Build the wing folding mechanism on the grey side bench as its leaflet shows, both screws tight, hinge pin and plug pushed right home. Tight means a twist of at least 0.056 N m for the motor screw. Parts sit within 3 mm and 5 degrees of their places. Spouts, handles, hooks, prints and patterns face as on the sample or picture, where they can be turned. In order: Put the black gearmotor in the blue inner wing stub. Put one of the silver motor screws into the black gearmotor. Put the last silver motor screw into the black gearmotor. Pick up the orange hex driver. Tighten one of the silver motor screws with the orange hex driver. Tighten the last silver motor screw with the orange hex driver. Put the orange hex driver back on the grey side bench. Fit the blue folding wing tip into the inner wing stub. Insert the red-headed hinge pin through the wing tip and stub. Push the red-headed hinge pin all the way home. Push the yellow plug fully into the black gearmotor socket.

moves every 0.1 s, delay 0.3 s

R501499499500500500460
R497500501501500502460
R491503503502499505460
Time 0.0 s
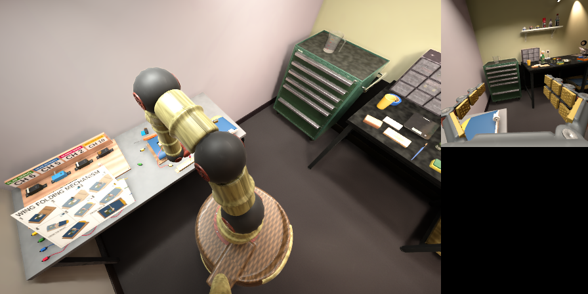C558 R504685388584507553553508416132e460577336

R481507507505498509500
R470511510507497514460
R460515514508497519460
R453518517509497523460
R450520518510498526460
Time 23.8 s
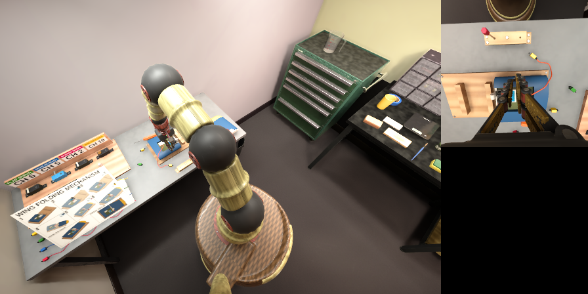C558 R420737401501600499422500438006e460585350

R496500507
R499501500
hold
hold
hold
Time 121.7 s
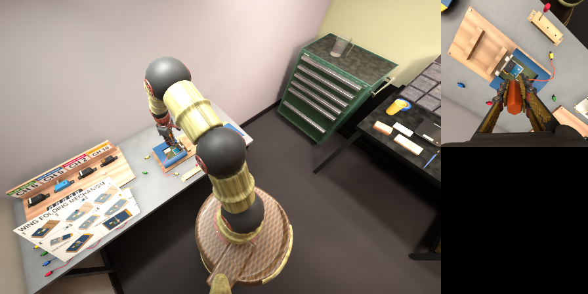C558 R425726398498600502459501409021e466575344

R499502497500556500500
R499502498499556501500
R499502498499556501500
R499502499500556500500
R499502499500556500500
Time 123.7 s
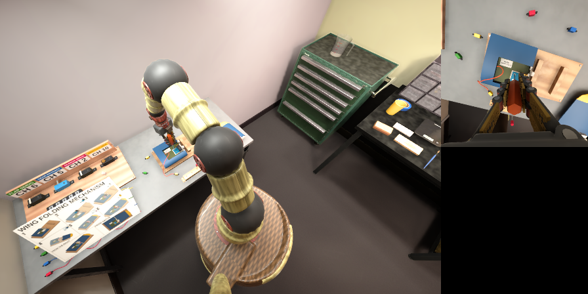C558 R423727398502600499554500584021e464578344

R501498499499510500500
R500498499499512500500
R500498499499511499500
R500498498500507500500
R501498498
hold
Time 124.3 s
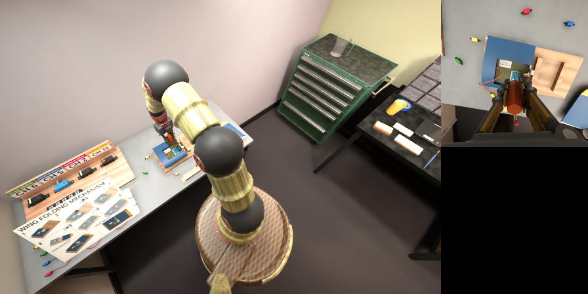C558 R423727398502600498565501576021e464578345

hold
hold
R500496498499497500500
R500495498499493500500
R500494498499485500500
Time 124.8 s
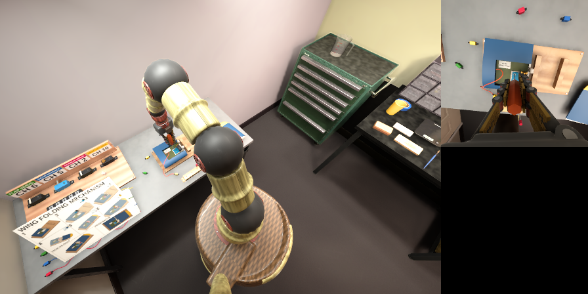C558 R423727398501600498568500574021e465578345

R500495497500475500500
R500496497501462500500
R500498497500452500500
R500499497500449500500
R500499497500448500500
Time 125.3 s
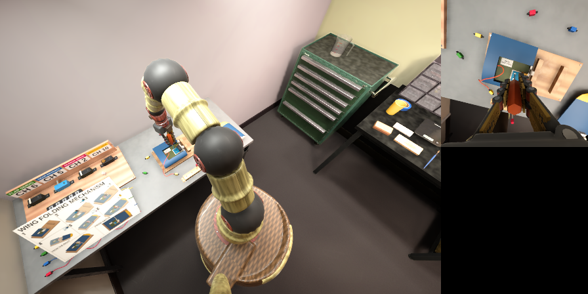C558 R423725398502600498542501591021e464577344

R501498497500447501500
R502498496500452500500
R502499497500475500500
R501500499500498500500
R500501500500510500500
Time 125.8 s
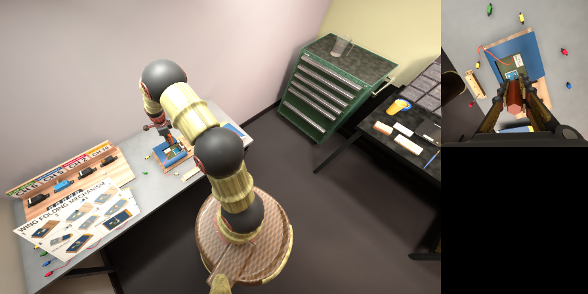C558 R423725397502600501448501586021e464576342

R500501500500513500500
R500500499500508500500
hold
hold
hold
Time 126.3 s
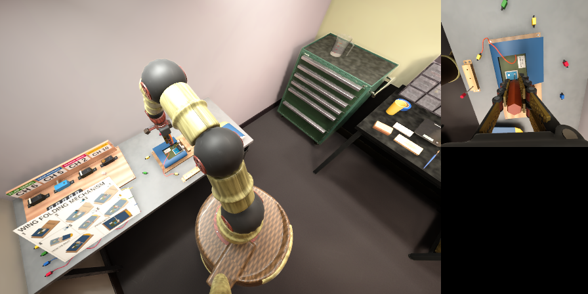C558 R423726397503600501449501586021e464577343

hold
R501499500500521500500
R500500500500543500500
R500499501499550500500
R501499501500550500500
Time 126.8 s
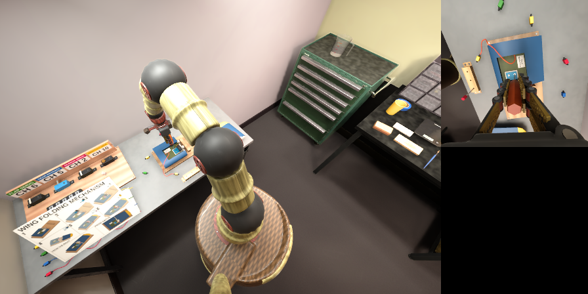C558 R423726397503600501453501588021e464577343

R501498498500490500500
hold
hold
hold
R500498499500499500500
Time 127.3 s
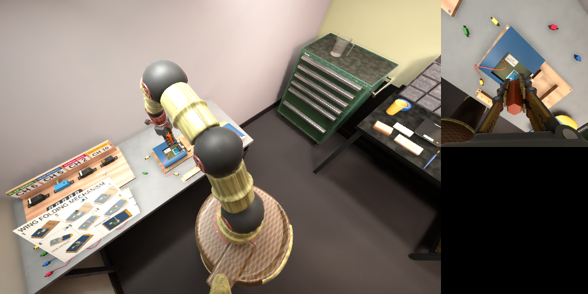C558 R423727397503600500492501600021e464577343

R501498499500501500500
R501498499500508500500
R501498499500516500500
R501498499500520500500
R501499499500519500500
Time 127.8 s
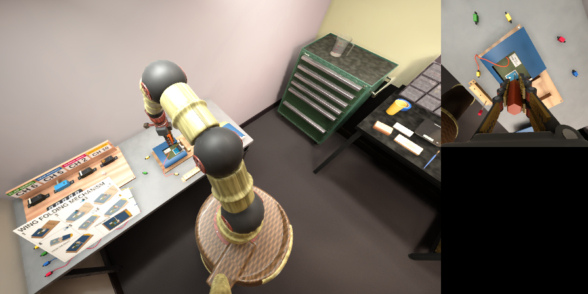C558 R423727397503600500491501600021e464577344

R501499499500511500500
hold
hold
hold
hold
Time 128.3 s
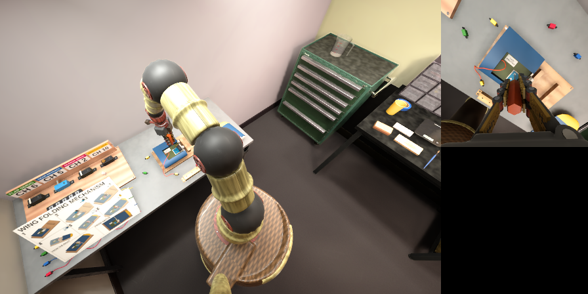C558 R423727398502600499517500598021e464577344

R501498499
R501497499500500500500
R501494498500499500500
R500490499499497500500
R496485500498495502500
R490480501497492504500
R481488502496489510500
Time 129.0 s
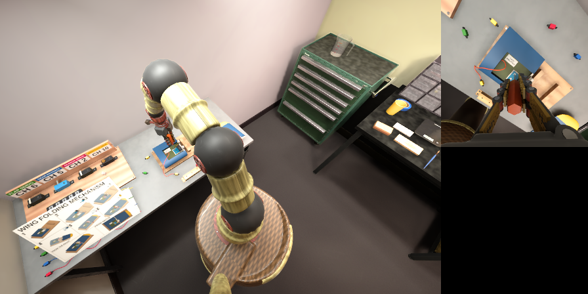C558 R423727397502600499515500599021e465577343

R470497506494486516500
R459508511493483522500
R451516514492482527500
R448522514493483530500
R449524513494484532500
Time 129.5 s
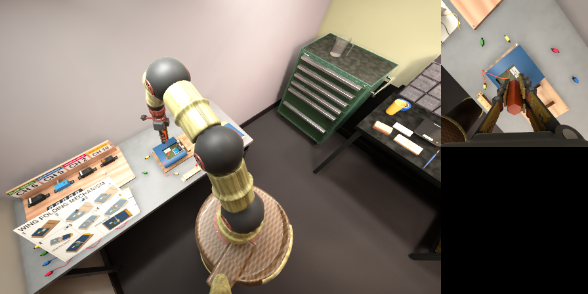C558 R409723401481598488491510599021e465580349

R453526511496486531500
R459526510498489528500
R468525507500492521500
R478524504501495514500
R488520501503498504500
